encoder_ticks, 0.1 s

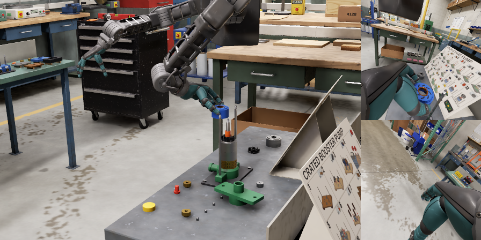R joints 67 44 -79 99 -138 67 -119, 612 -174 208, 0 0 -100, 100 0 0, 96, tips 15 -12 123, 21 106 124, 4 106 125, -13 107 122. L joints 2 107 -48 117 122 -91 -92, 103 476 214, -69 29 -67, 39 92 -1, 33, tips 15 -15 124, 15 -81 125, 6 -45 63, -10 -43 56. Torso joints 388. Base. Camera 277 2028 663, -3 -95 -30, -100 4 -2
2814,2553,1146,3175,472,2806,695,96,15,-12,123,21,106,124,4,106,125,-13,107,122,2065,3271,1505,3376,3432,1016,1003,33,15,-15,124,15,-81,125,6,-45,63,-10,-43,56,388,0,0,2048

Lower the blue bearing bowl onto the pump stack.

2814,2553,1146,3175,472,2807,695,96,15,-12,123,21,106,124,4,106,125,-13,107,122,2074,3294,1515,3340,3412,956,933,18,16,-36,121,17,-60,122,6,-45,63,-10,-43,56,388,0,0,2048
